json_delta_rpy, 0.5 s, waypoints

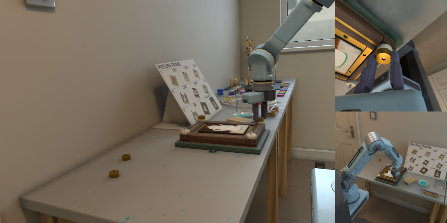R 334 -298 68, 1 0 -100, -60 -80 -1, 25. Base. Camera 203 691 304, 44 -87 -20, -90 -43 -7

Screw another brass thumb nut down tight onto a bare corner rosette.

{"arm": {"position": {"x": -3.9, "y": 4.5, "z": 0.0}, "rotation": {"roll": 0.2, "pitch": 0.2, "yaw": -24.0}, "grip": 0.00}, "base": {"forward": 0.0, "left": -0.1, "turn_left": 0.0}}
